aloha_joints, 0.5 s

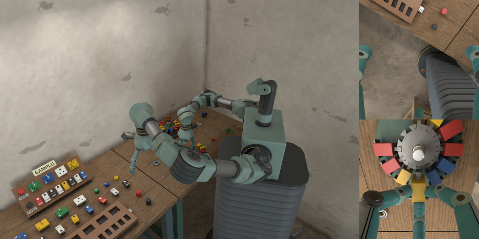R joints 77 41 -79 121 -139 121 97, 419 -172 112, 0 -1 -100, -50 87 -1, 18, tips 0 -19 146, 15 8 146, -12 7 145. L joints 127 42 -105 88 -107 126 -59, 489 262 380, 0 0 -100, 50 -86 0, 142, tips 0 82 147, 71 -41 147, -71 -41 147. Torso joints 375. Base. Camera 144 1078 1159, 20 -81 -55, -97 -23 -2
[2.223, 0.728, -1.830, 1.544, -1.875, 2.205, -1.023, 1.00, 0.000, 0.082, 0.147, 0.071, -0.041, 0.147, -0.071, -0.041, 0.147, 1.343, 0.718, -1.371, 2.107, -2.421, 2.107, 1.690, 0.12, 0.000, -0.019, 0.146, 0.015, 0.008, 0.146, -0.012, 0.007, 0.145, 0.375, 0.000, 0.000, 0.000]

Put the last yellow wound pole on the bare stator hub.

[2.224, 0.729, -1.830, 1.545, -1.874, 2.205, -1.022, 1.00, 0.000, 0.082, 0.147, 0.071, -0.041, 0.147, -0.071, -0.041, 0.147, 1.319, 0.693, -1.409, 2.080, -2.455, 2.097, 1.695, 0.02, 0.000, -0.008, 0.141, 0.004, -0.004, 0.138, -0.005, 0.003, 0.142, 0.375, 0.000, 0.000, 0.000]
